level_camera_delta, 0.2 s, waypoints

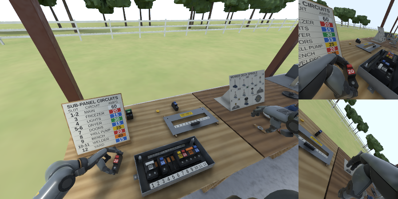R 552 409 350, 23 94 25, -8 -24 97, 69, tips 17 4 123, 27 89 125, 6 89 125, -13 40 67. L -165 573 230, 70 71 -9, -13 0 -99, 70, tips 16 -7 124, 28 -94 126, 6 -93 124, -14 -43 56. Base. Camera 645, 0 61 79, 100 0 0

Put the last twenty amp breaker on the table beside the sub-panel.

R499499500t500500500i500500500m500500500r500500500 L500525500500500500486t502469495i500509501m500521497r500500500 B500500500
